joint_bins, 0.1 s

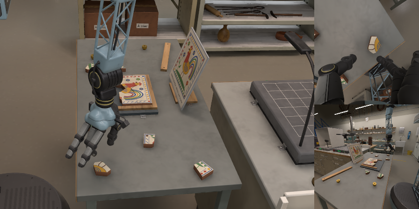R joints 30 70 0 119 27 -9 83, 441 -240 87, -5 -4 -100, -76 -64 6, 58, tips 0 -42 176, 30 125 157, 0 40 178, -30 124 157. Torso joints 853. Base. Camera 350 -1277 1013, 21 79 -58, 98 -21 7

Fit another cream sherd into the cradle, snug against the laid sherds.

137 131 131 124 132 129 133 97 128 128 128 128 128 128 128 128 128 128 128 128 128 128 128 128
